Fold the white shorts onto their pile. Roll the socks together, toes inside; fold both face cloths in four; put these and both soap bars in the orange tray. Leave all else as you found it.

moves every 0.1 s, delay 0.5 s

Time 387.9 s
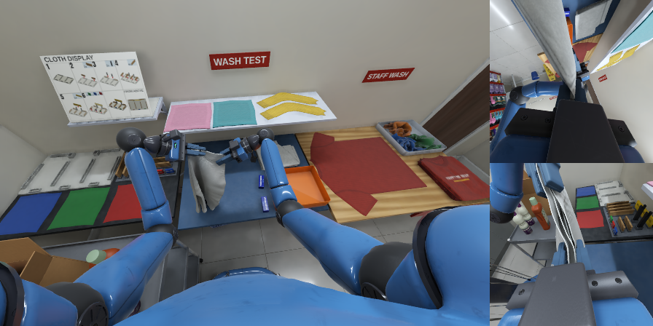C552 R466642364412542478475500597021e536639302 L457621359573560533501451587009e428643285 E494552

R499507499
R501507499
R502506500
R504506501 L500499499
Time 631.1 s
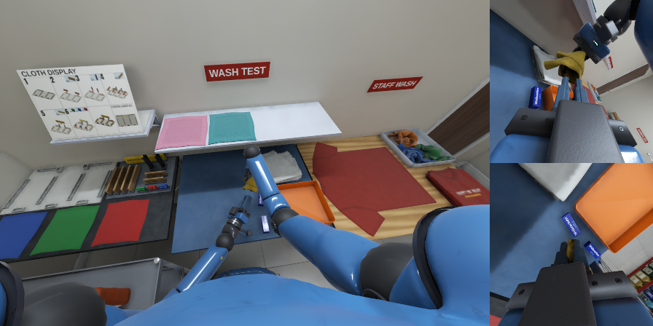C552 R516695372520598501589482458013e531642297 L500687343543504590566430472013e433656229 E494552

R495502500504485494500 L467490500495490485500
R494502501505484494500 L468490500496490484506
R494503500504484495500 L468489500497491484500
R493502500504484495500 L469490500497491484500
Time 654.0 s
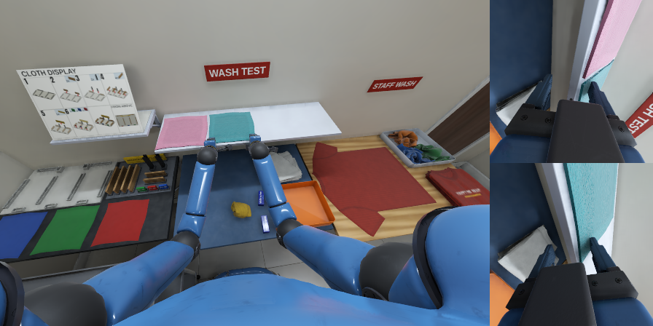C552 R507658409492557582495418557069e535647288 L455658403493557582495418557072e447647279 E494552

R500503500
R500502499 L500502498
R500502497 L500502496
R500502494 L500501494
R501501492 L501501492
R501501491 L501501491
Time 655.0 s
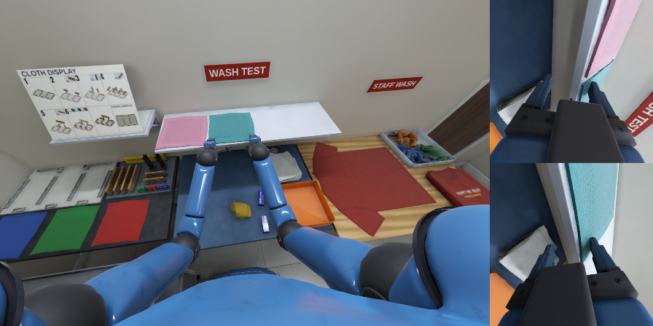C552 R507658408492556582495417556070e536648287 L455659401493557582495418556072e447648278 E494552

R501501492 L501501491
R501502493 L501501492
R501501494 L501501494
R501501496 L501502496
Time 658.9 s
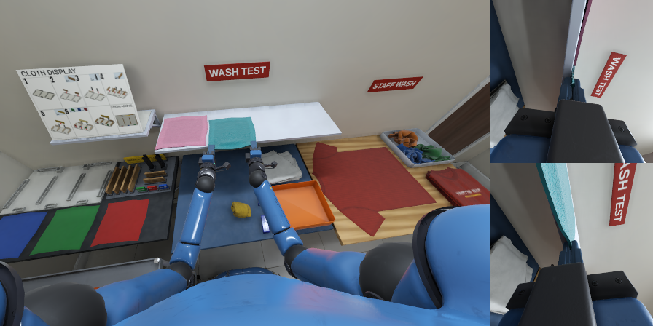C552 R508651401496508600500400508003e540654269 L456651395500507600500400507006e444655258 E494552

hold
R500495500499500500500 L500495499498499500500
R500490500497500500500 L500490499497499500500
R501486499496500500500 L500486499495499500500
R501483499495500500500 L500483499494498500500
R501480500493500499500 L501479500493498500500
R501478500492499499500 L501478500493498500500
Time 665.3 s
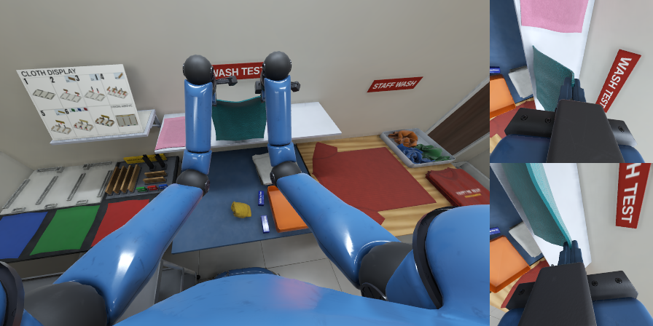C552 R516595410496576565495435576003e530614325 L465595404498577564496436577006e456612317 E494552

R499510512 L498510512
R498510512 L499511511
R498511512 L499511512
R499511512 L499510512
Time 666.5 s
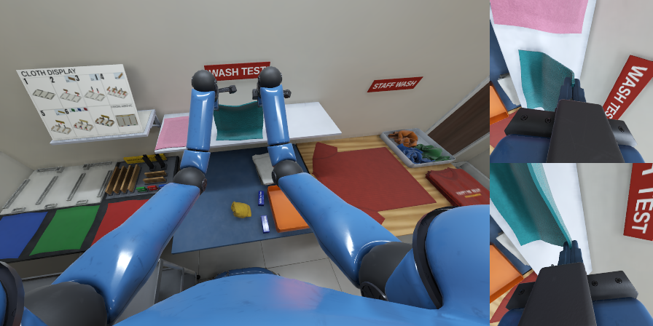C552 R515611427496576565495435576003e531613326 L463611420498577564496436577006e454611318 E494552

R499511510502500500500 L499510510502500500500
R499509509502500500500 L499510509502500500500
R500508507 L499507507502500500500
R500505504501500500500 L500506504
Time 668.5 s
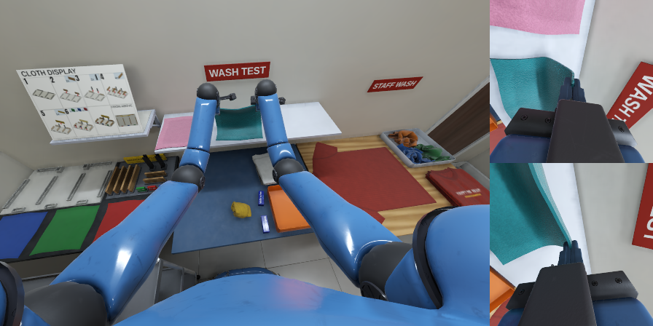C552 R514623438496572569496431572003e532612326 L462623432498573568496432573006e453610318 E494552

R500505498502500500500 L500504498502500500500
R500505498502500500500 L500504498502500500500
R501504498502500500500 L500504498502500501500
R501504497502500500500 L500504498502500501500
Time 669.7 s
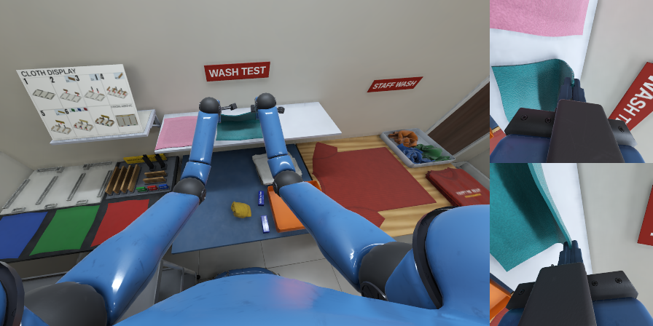C552 R514629436495567574496425567003e533621321 L462629430497567575497425566006e452619312 E494552

R500503497 L500503497
R500503496502500500500 L500503497502500501500
R501503496503500500500 L500503497502500501500
R501503496503500500500 L501504496502500500500
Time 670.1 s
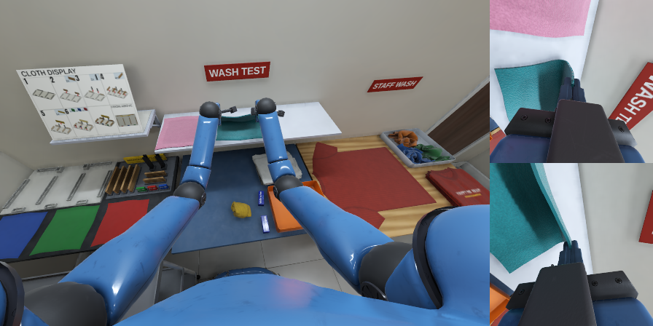C552 R514631435495564576496424564003e533624318 L462631429497565576497424565006e452622310 E494552

R501503496502500500500 L501503496502500500500
R500503496502500500500 L500502497502500500500
R500503496502500500500 L500503497502500500500
R500503496502500500500 L500503496502500500500
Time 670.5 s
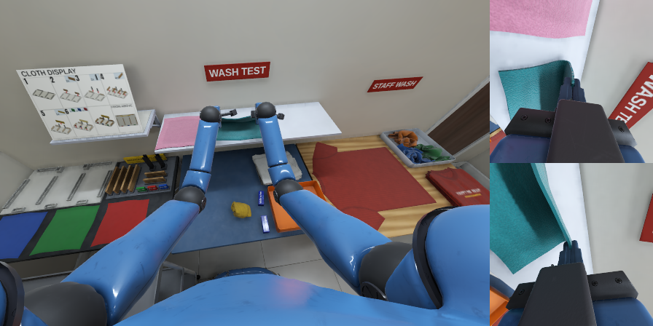C552 R514633433495562578496422562003e533627315 L462633428496562579498421562006e452625308 E494552

R500502496503500500500 L500503496503500500500
R500503495 L500503496
R501503495502500501500 L501503496502500500500
R501502496502500501500 L501502497502500500500
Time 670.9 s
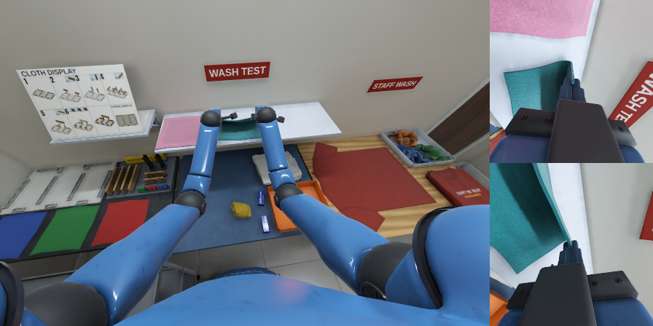C552 R514635432495559580496420559003e534630313 L463635427496559580498420559006e452627305 E494552

R501503496502500500500 L500503497502500500500
R500503496503500500500 L500503496502500500500
R500502496 L500502496502500500500
R500502495502500500500 L500502496502500500500
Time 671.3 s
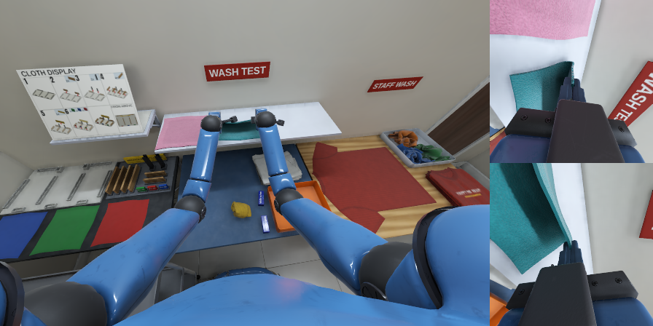C552 R514636430495557582496418557003e534633310 L462636425496557582498418557006e452630303 E494552

R500502495502500500500 L501503496502500500500
R500503496502500500500 L501503496502500500500
R501503496502501500500 L500502497502500500500
R501502495502501500500 L500502497
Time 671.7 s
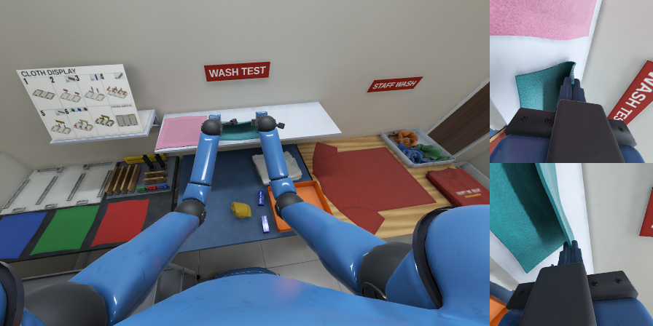C552 R515637428495554584497416554003e535636307 L463638424496554584498416554006e451633300 E494552

R500502495502500500500 L500502496502500500500
R500503496502500500500 L500502496
R500502496502500500500 L500503496502500501500
R500502495502500500500 L500503496502500501500
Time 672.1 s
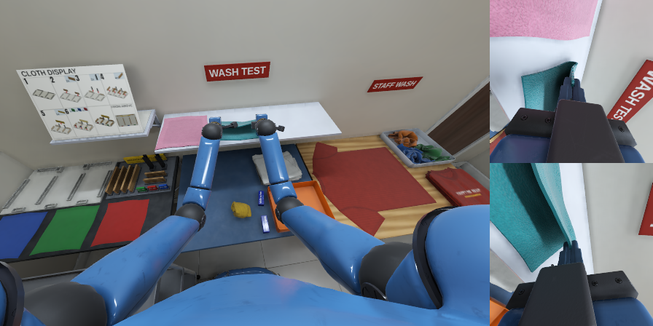C552 R515639426495552585497415552003e535638304 L463639422496552586498414552006e451635298 E494552

R501502495502500500500 L501502496502500500500
R501502495503500500500 L501501496502500500500
R500502495 L500503496502500500500
R500502495502500501500 L500503496
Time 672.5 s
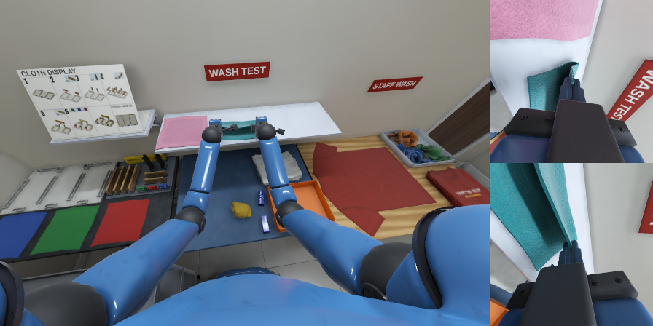C552 R515640425495550587497413550003e536640301 L463640421497550587498413550006e451637295 E494552

R500502496502500501500 L500502496502500500500
R501503496502500500500 L500502496502500500500
R500503495502500500500 L500503496502500500500
R500502495502500500500 L500502496502500500500
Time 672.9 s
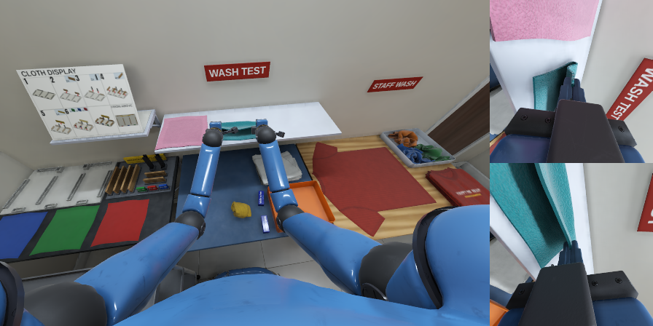C552 R515641422495547588497412547003e536642298 L463641419496547588499412547006e451639293 E494552

R500502496502500500500 L500502496502500500500
R500502496502500500500 L500502496502500500500
R501503495502500500500 L500503496502500500500
R501503495502500500500 L501503497502500500500
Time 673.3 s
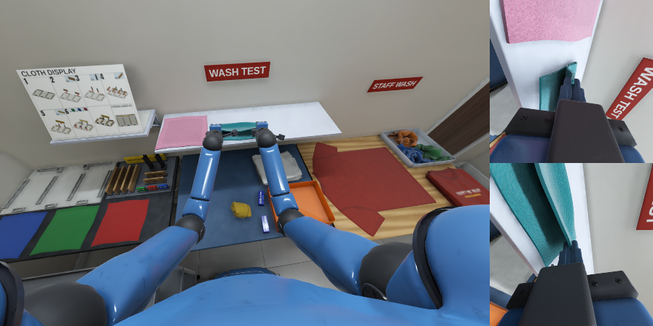C552 R515642421495545589498411545003e537644296 L463643417496545589498411545006e451641290 E494552

R500502496503500500500 L501502497
R500502496 L500502496502500500500
R501503495502500500500 L500503496
R500503495502500500500 L500503496502500500500
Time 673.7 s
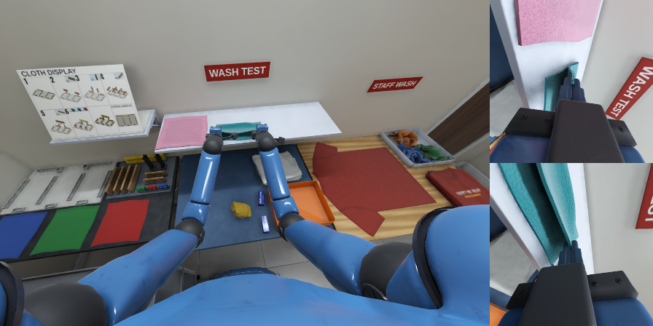C552 R515644419495543590498409542003e537645293 L463644416496542591499409542006e450643287 E494552

R500502496502500500500 L500502496502500500500
R500502497502500500500 L500502497
R500501498 L500501499501500500500
hold
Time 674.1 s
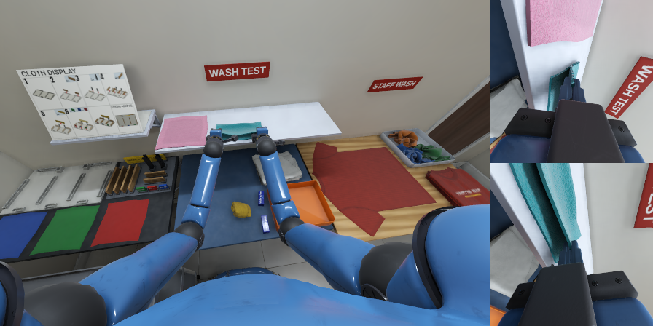C552 R515645417495540592498408540003e538647290 L463645414496540592498408540006e450644285 E494552

hold
hold
R501498500500500501510 L500498499500500501510
R501497500500499501518 L500497499499500501515
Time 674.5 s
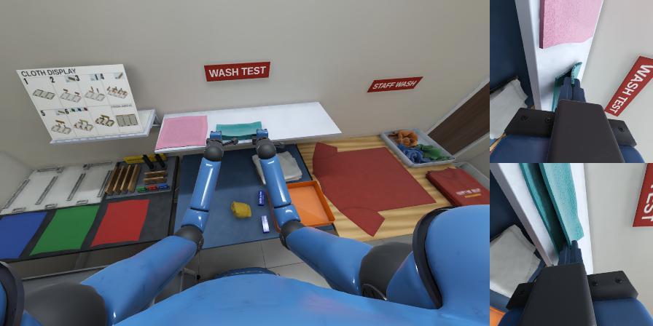C552 R515646415495537593498407537003e538648287 L463646413496538593498407538006e450645283 E494552

R500496499 L501496500
R500496499500500500500 L500496500
R504497499 L496497498
R509498499 L491499496
R513499497 L487499494
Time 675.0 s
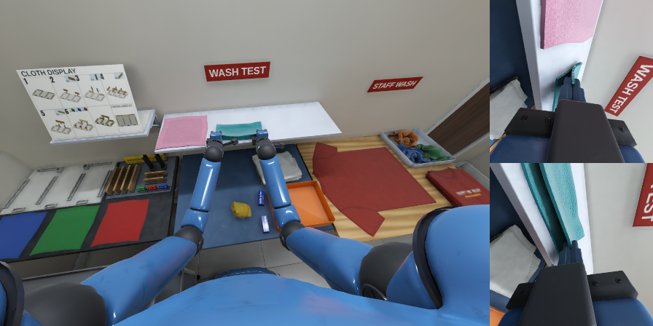C552 R516646415495537593498407537003e538648287 L463646413496537593499407537006e450645282 E494552

R516499494 L485498492500500500503
R516497490500500500503 L487497488
R513496487500500500506 L490496484501500500505
R508495489500503502500 L494496485
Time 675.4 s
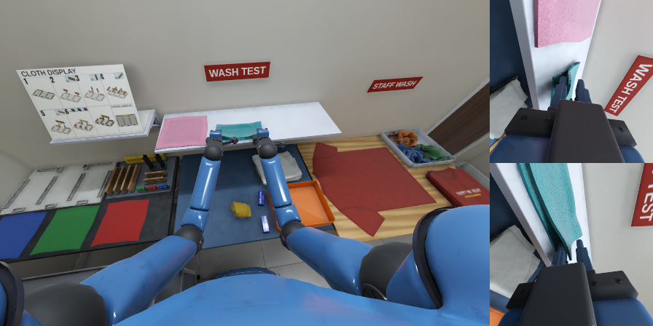C552 R516645415494537593498407537021e539648287 L463645412496538592499407538021e450645283 E494552

R503495490499506505512 L498497486501501500500
R500492490498508508500 L499497483502501500500
R499491489498510510506 L499498480503501500506
R498491488498512512500 L499497478503501500500
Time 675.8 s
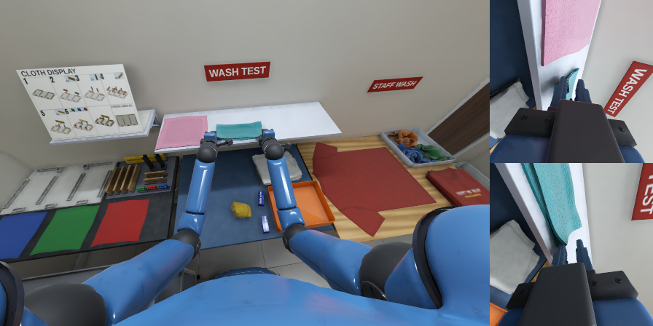C552 R523644412494538592498407538021e541650284 L457644409496538592499408538021e447647279 E494552

R498491489497513513506 L499497478503502500500
R498491493497513513500 L499498481503502500500
R496492497498513512505 L499499485503501500504
R494494500498513512500 L499500488502501500500
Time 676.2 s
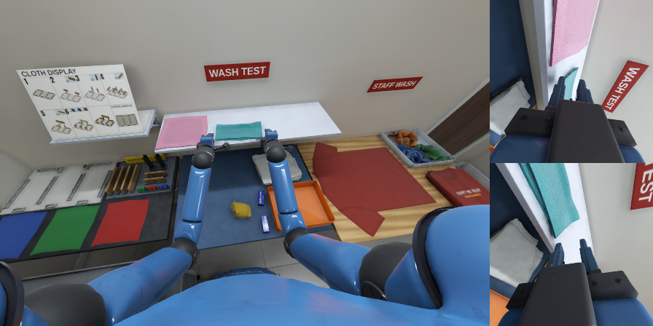C552 R525642407499539592508408539033e541651282 L455643402497536593500407536026e446650273 E494552

R493495502497512513505 L499500490502501500500
R492494503497512513500 L498500491502501500500
R491494503497513513505 L498501491502501500500
R489494503497513513500 L499501491502501500500
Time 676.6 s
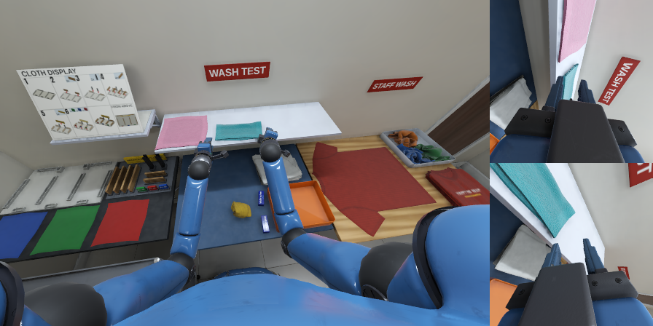C552 R524638403508543590533413538045e539650283 L455642393500532595500405532032e444653264 E494552

R488495504498513513505 L499501491502501500504
R487495505498513512500 L499502492502501500500
R486496506497513512504 L499502493502501500505
R485497506497512513500 L499502494502501500500
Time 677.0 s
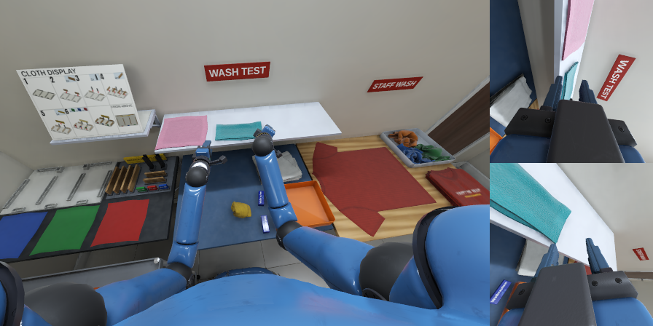C552 R521635403517548586556424532055e535647288 L454642387501528596501404528036e443655257 E494552

R485498506497512513505 L499503494502501500500
R485498506497513513500 L500502494502501500500
R484498506498513513505 L500502493502501500500
R483500506498513513500 L500503493502501500500
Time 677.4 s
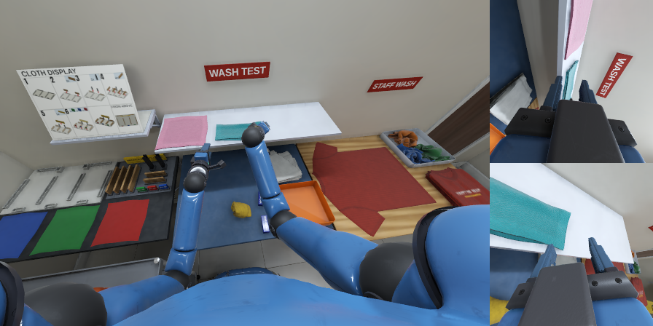C552 R516633406524555580575438521065e529642296 L454643384503525597501403525040e442656253 E494552

R482501506497513513504 L501502493503501500503
R480501507497512513500 L501503494502501500500
R479501508498512513505 L500505494502501500500
R478501509498513513500 L500505494502501500500
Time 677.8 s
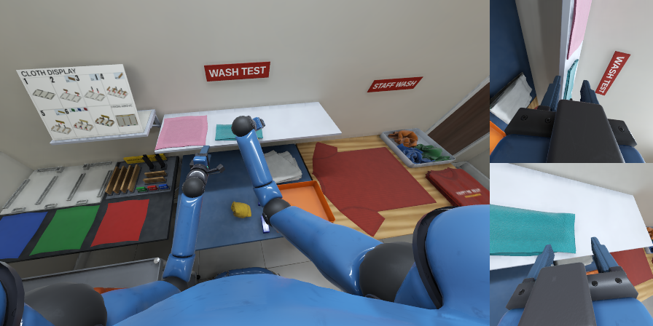C552 R509632408527564572589455507074e523635304 L453644381504522597502403522041e442656248 E494552

R476500510497513513504 L501506494502501499500
R476500511497511512500 L501505495502501499500
R478500510498510511500 L500505496502501500500
R483501507499508509500 L500505497502501500500
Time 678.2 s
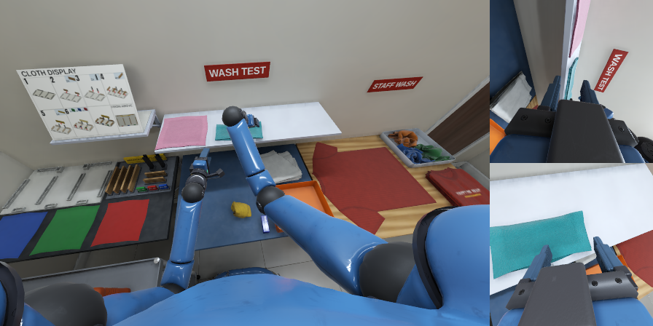C552 R501632412527572564596474489083e517627311 L453645378506519598502402519041e441657244 E494552

R488500505499506506500 L501503498
R493500503499503504500 L501501499
hold
L500500499
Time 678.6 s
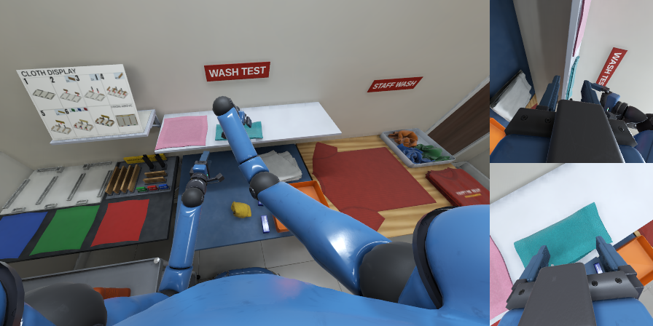C552 R491633416525579556595491471092e512615318 L453648376507516598501401516044e441657240 E494552

hold
hold
R500501500
R500504501
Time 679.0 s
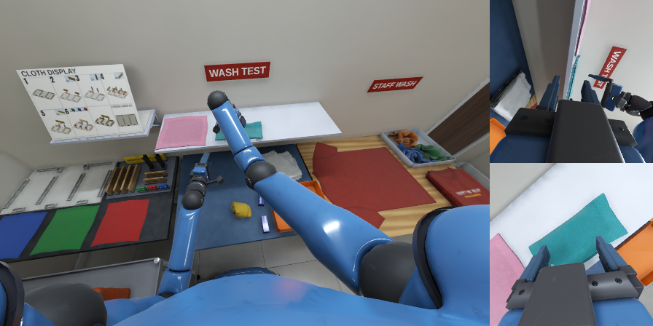C552 R485633419522582553592500462092e509608321 L454649375508514599501401514044e441657239 E494552

R501505502
R501505502
R500505501
R500505501
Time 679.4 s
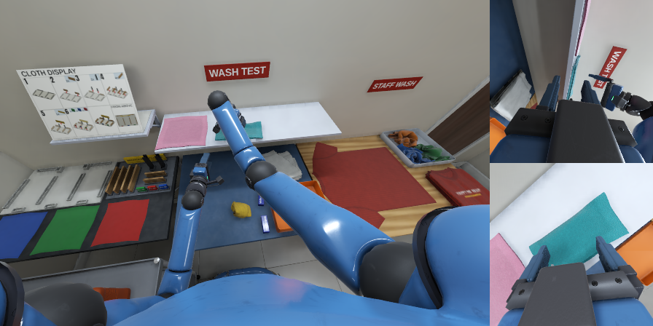C552 R485633419521582553592501462092e509608321 L453649375508514599501401514044e441657239 E494552

R501505501
R501504502
R500505502501500499500
R500505502
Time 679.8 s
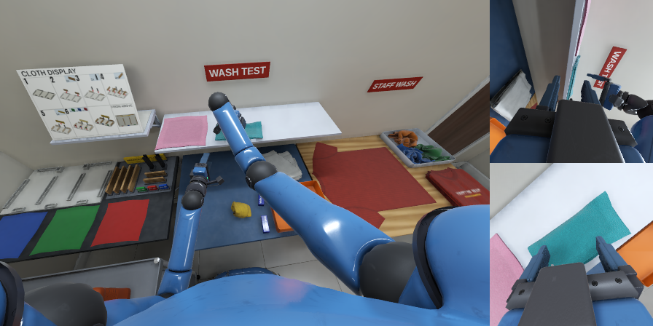C552 R485635420521582553592500462092e510608321 L454649374508514599501401514044e441657239 E494552

R500505501500500500500
R501504501
R501504501
R500505502
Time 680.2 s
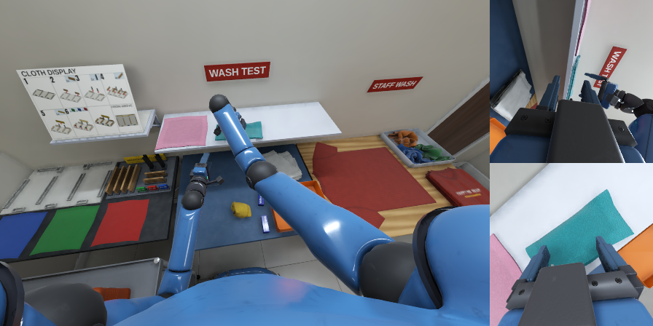C552 R485638420521582553592500462092e510608321 L454649375508514599501401514044e441657239 E494552

R500505502
R501505501
R501505501
R500505502
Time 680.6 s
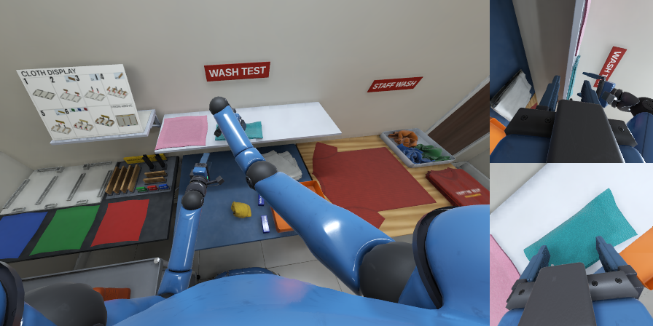C552 R485640421522582553592500462092e510608321 L454649375508514599501401514044e441657239 E494552

R500504502
R501504501
R501505501
R500505502
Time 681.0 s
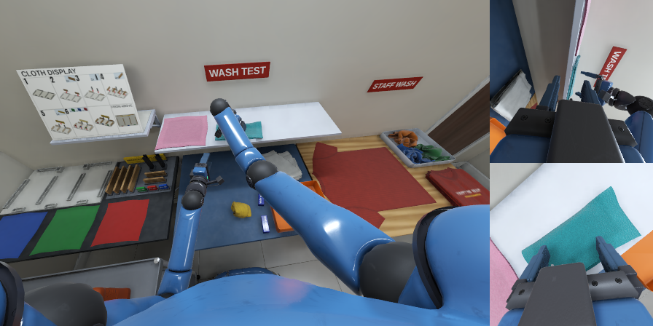C552 R485642422522582553592500462092e510608321 L454649375508514599501401514044e441657239 E494552

R500504502
hold
hold
hold
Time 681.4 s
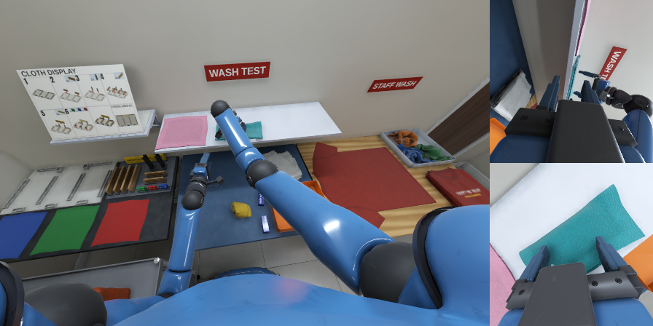C552 R486645423522582553592500462092e510607322 L454649375508514599501401514044e441657239 E494552

hold
R500501499
hold
R500501500
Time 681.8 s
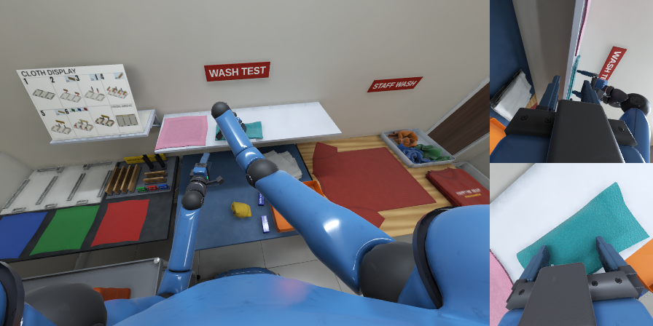C552 R486646424522582553592500462092e510607322 L454649374508514599501401514044e441657238 E494552

hold
R500501500
hold
hold
R500501500
